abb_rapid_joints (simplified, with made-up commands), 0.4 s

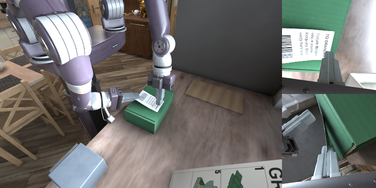R joints 13 49 65 92 -63 -90 -103, 348 -52 103, 60 78 -20, -28 -4 -96, 0. L joints -26 38 28 87 27 17 -89, 456 -37 112, 11 -20 -97, 99 1 11, 0. Torso joints 944. Base. Camera 594 -407 497, -40 64 -66, 86 52 -2
T_ROB_R: MoveAbsJ [13.1,49.3,65.5,92.4,-63.1,-90.3,-103.2], v10, fine, tool0;
T_ROB_R: g_MoveTo 0.2;
T_ROB_L: MoveAbsJ [-26.0,38.5,27.8,87.1,27.1,17.2,-89.2], v10, fine, tool0;
T_ROB_L: g_MoveTo 0.0;
Set_torso [943.7];
Set_base [0.0,0.0,0.0];

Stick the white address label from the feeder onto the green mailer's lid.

T_ROB_R: MoveAbsJ [13.2,49.2,65.4,92.5,-63.0,-90.1,-103.1], v10, fine, tool0;
T_ROB_L: MoveAbsJ [-28.7,43.4,25.5,87.2,19.3,12.4,-79.1], v60, fine, tool0;
T_ROB_L: g_MoveTo 0.4;
Set_base [-0.1,0.0,0.0];
